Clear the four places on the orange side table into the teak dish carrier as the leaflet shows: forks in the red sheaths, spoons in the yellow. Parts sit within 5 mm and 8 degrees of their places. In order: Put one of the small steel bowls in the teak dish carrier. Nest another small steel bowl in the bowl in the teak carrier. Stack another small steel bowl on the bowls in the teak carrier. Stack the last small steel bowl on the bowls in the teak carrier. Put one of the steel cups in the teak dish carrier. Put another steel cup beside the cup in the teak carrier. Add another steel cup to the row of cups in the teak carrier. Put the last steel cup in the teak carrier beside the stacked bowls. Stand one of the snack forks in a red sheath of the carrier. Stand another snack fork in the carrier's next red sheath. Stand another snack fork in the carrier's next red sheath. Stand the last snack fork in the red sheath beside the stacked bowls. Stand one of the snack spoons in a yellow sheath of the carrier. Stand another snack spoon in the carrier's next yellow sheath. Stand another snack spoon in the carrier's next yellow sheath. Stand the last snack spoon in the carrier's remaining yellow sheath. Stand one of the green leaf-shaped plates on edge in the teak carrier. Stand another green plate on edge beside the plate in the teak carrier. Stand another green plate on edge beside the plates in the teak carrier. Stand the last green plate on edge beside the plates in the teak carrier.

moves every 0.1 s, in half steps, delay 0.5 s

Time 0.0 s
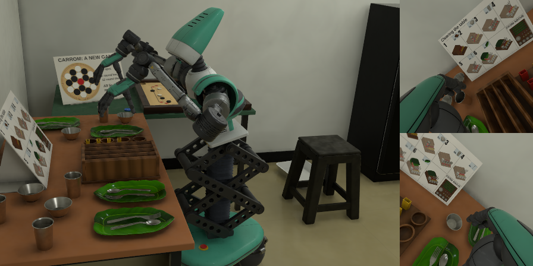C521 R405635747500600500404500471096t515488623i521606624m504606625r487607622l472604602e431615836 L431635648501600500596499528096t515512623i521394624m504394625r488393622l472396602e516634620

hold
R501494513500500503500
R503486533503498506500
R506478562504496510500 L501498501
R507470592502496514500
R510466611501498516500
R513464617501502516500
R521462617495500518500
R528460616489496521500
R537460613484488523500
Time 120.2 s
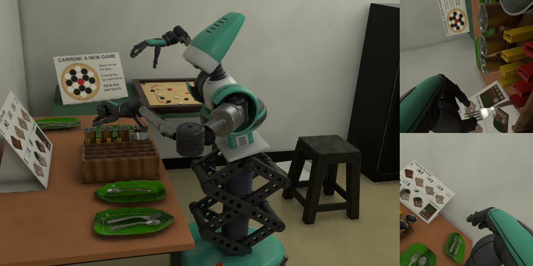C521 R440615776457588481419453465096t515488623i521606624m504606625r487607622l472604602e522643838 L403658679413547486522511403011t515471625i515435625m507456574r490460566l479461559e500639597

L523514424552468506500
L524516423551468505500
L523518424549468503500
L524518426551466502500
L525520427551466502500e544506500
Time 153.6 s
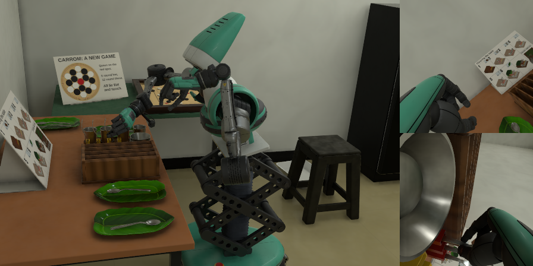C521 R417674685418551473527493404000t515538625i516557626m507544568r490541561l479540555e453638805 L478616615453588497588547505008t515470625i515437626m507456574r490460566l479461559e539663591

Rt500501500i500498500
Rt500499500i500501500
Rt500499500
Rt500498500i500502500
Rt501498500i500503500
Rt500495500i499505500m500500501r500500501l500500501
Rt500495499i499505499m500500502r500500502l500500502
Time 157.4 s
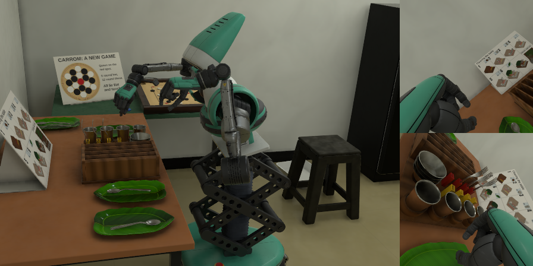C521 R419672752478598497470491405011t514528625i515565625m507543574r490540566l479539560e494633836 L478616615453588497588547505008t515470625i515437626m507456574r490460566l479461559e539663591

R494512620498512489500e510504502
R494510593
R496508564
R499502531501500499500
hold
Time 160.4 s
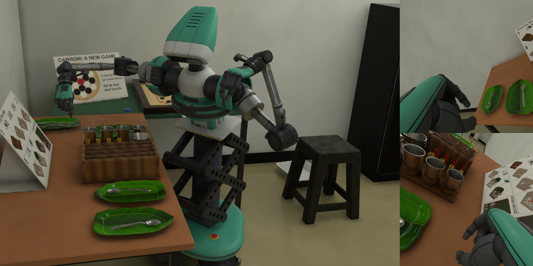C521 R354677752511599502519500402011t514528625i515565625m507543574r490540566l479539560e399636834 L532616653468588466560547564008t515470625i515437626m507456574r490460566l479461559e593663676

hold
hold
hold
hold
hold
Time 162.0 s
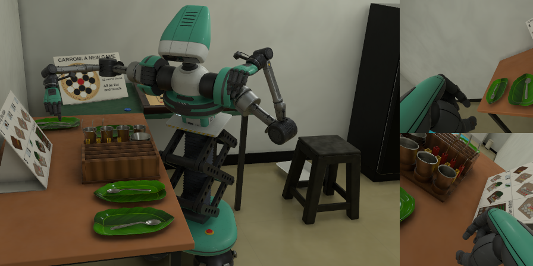C521 R344680747510599503528500404011t514528625i515565625m507543574r490540566l479539560e387636828 L536616660471588463554547570008t515470625i515437626m507456574r490460566l479461559e594663689

R475528529500502503500
R490516510
hold
R500500500
hold
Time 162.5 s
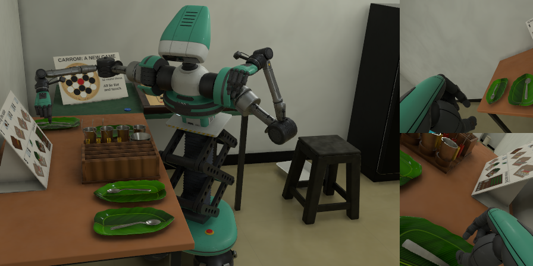C521 R326691767511599503525500403011t514528625i515565625m507543574r490540566l479539560e385636825 L536616660471588463554547570008t515470625i515437626m507456574r490460566l479461559e594663689

hold
R503500503
R505502506501502499500
R504502507
R504502507
R504502507
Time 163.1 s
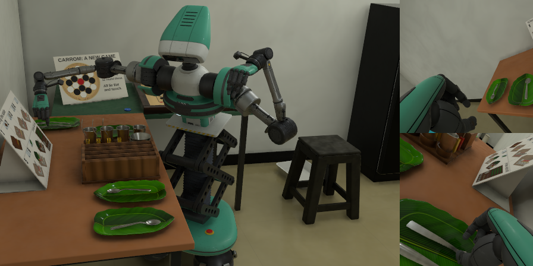C521 R323695771510599503524500403011t514528625i515565625m507543574r490540566l479539560e384636824 L536616660471588463554547570008t515470625i515437626m507456574r490460566l479461559e594663689

R505504509500502500500
R505504509
R505504506
R503506503
R501508501
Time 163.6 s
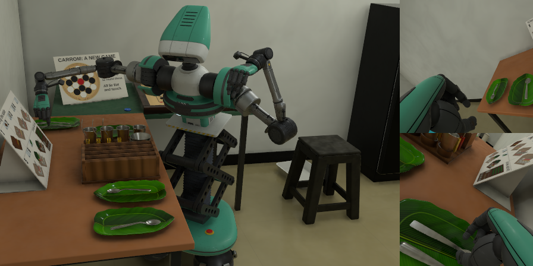C521 R323696772510599503524501403011t514528625i515565625m507543574r490540566l479539560e385636825 L536616660471588463554547570008t515470625i515437626m507456574r490460566l479461559e594663689

R500510500
R500510500
R500510500
R500512500
R500512500
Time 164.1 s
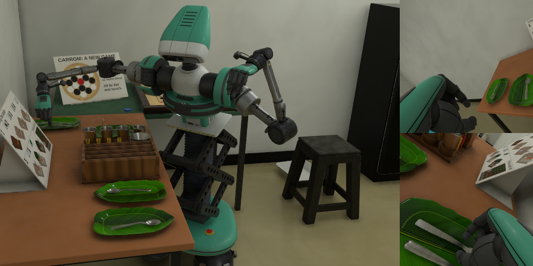C521 R325697774510599503523501403011t514528625i515565625m507543574r490540566l479539560e386636827 L536616660471588463554547570008t515470625i515437626m507456574r490460566l479461559e594663689

R500500500
Rt501500500
R499500501
hold
hold
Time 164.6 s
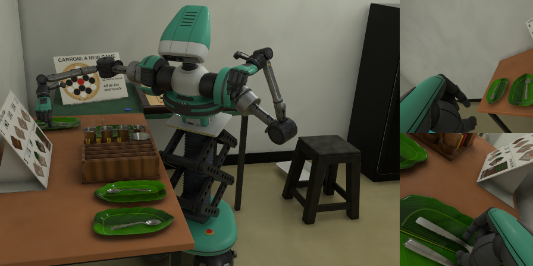C521 R325699774510599503523501403011t515528625i515565625m507543574r490540566l479539560e385636826 L536616660471588463554547570008t515470625i515437626m507456574r490460566l479461559e594663689

hold
Rt500505500i501495500
hold
Rt499506500i500495500
Rt500505500i500495500
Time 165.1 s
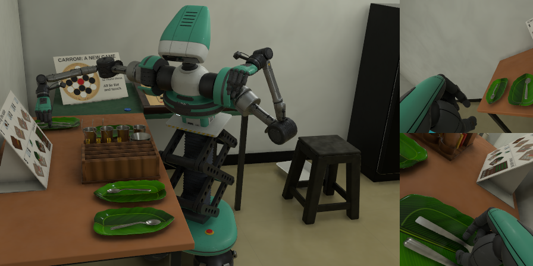C521 R324699774510599503523501403011t515528624i515565625m507543574r490540566l479539560e385636826 L536616660471588463554547570008t515470625i515437626m507456574r490460566l479461559e594663689

Rt500505500i500495500
Rt500505500i501494500
Rt500505500i501494500
Rt500504498i501496498
Rt501505498i501495498m500500497r500500498l500500498
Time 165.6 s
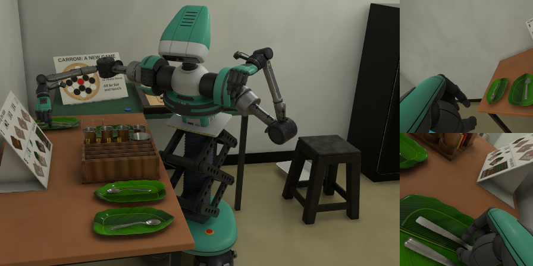C521 R324699774510599503523501403003t515533625i516560626m507543574r490540566l479539560e385636826 L536616660471588463554547570008t515470625i515437626m507456574r490460566l479461559e594663689

Rr500500497
Rm500500497l500500497
Rm500500497r500500497
hold
Rm500500498r500501498l500501498
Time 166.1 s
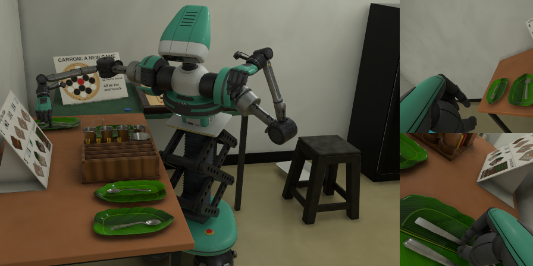C521 R324699774510599503523501403000t515536625i516556626m507543574r490540566l479539559e385636826 L536616660471588463554547570008t515470625i515437626m507456574r490460566l479461559e594663689

hold
R500492500
R500482500
R501480501
hold
R500496500
hold
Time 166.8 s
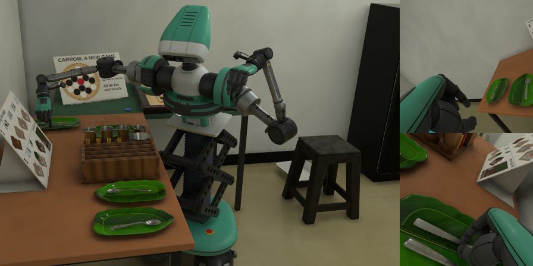C521 R324699774510599503523501403000t515537625i516556626m507543569r490540561l479540555e385636826 L536616660471588463554547570008t515470625i515437626m507456574r490460566l479461559e594663689

hold
R506482492
R515464478
R533452453
R549448430
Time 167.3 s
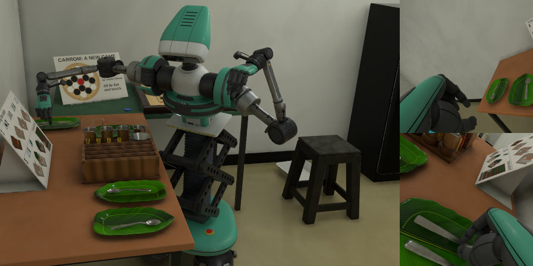C521 R325696774510599503523501403000t515537625i516556626m507543569r490541561l479540555e386636827 L536616660471588463554547570008t515470625i515437626m507456574r490460566l479461559e594663689

R561448419500502503500
R570450416500502506500
R577452418500504508500e511504515
R578454419499506514500
R579454421498506518500
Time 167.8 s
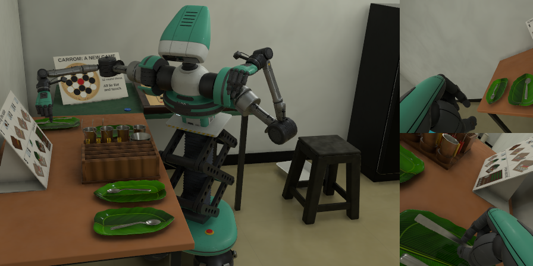C521 R328690768510599503523501403000t515537625i516556626m507543569r490541561l479540555e387635829 L536616660471588463554547570008t515470625i515437626m507456574r490460566l479461559e594663689

R583454422498506521500
R586454422499508525500
R588456424499508528500
R589456425498508530500e476498468
R590456427497506532500
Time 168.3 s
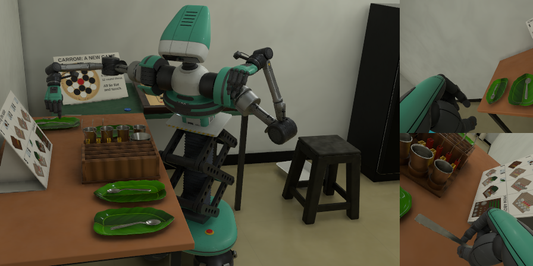C521 R347676746502600503520503402000t515537625i516556626m507543569r490541561l479540555e390635832 L536616660471588463554547570008t515470625i515437626m507456574r490460566l479461559e594663690

R593458430497506535500
R594460431497504538500
R597462431497502541500
R599464433497500544500e457474351
R600468434494496546500e476466336
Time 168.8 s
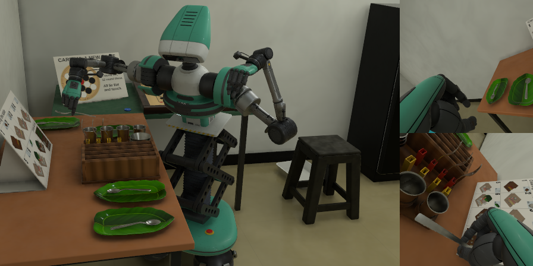C521 R370664725478597502512505401000t515537624i516556626m507543569r490541561l479540555e387633829 L536616660471588463554547570008t515470625i515437626m507456574r490460566l479461559e594663690

R601472436492492551500e496466326
R598484441491490552500t499503499i500497499e516472329
R591498445487486553500e532476350
R577518456485484552500i500498499e540484378
R559532467486484546500t500499501i500500501m499500506r500500505l500499505
